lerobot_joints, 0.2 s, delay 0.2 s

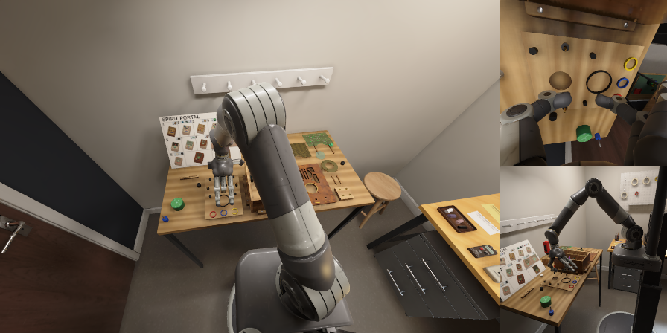R joints -27 38 -5 102 2 57 169, 516 244 80, -18 11 -98, -98 -12 17, 38, tips 0 -32 158, 30 125 157, 0 30 160, -30 125 157. Torso joints 858. Base. Head -5 50. Camera 16 150 823, 63 -6 -77, -9 -100 0
{"j1.pos": -26.7, "j2.pos": 37.8, "j3.pos": -4.9, "j4.pos": 102.5, "j5.pos": 1.9, "j6.pos": 57.0, "j7.pos": 168.9, "grip.pos": 25, "thumb_x.pos": 0.0, "thumb_y.pos": -32.0, "thumb_z.pos": 157.9, "index_x.pos": 30.3, "index_y.pos": 124.6, "index_z.pos": 156.8, "middle_x.pos": 0.0, "middle_y.pos": 29.5, "middle_z.pos": 159.8, "ring_x.pos": -30.3, "ring_y.pos": 125.0, "ring_z.pos": 156.7, "t1.pos": 858.4, "forward.pos": 0.0, "left.pos": 0.0, "turn_left.pos": 0.0, "pan.pos": -5.3, "tilt.pos": 50.5}

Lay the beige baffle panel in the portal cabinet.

{"j1.pos": -29.3, "j2.pos": 39.4, "j3.pos": -8.0, "j4.pos": 103.0, "j5.pos": 7.1, "j6.pos": 54.8, "j7.pos": 168.4, "grip.pos": 25, "thumb_x.pos": 0.0, "thumb_y.pos": -31.9, "thumb_z.pos": 158.0, "index_x.pos": 30.3, "index_y.pos": 124.5, "index_z.pos": 156.9, "middle_x.pos": 0.0, "middle_y.pos": 30.1, "middle_z.pos": 159.7, "ring_x.pos": -30.3, "ring_y.pos": 124.6, "ring_z.pos": 156.8, "t1.pos": 857.6, "forward.pos": 0.0, "left.pos": 0.0, "turn_left.pos": 0.0, "pan.pos": -5.4, "tilt.pos": 50.5}
